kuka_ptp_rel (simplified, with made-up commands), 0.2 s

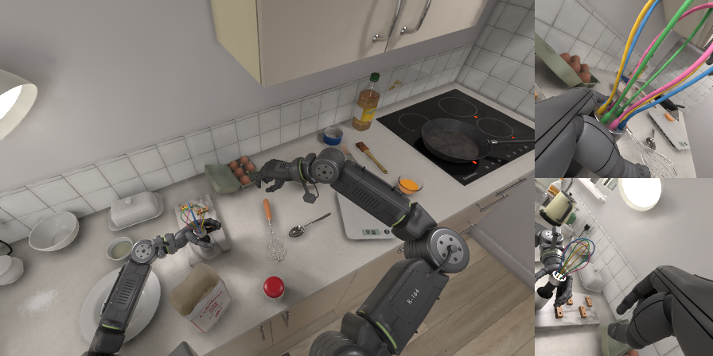R joints 119 81 -97 109 119 -50 -18, 499 -274 273, 29 29 -91, 65 65 41, 6, tips 12 26 104, 13 52 106, 5 37 62, -8 34 56, -18 33 50. L joints 52 15 -49 76 115 -53 17, 522 -104 117, -60 -78 -17, -79 61 0, 59, tips 13 -4 104, 18 -75 105, 3 -76 105, -11 -76 102, -23 -77 91. Torso joints 680. Base. Camera 78 -89 836, 60 -28 -75, -46 -89 -4

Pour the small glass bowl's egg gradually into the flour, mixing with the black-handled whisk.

R: GRIP(5.8)
L: GRIP(62.4)
L: SET_thumb({thumb_x 0.5, thumb_y -1.6, thumb_z 0.3})
L: SET_little({little_x 1.1, little_y -0.4, little_z 0.2})
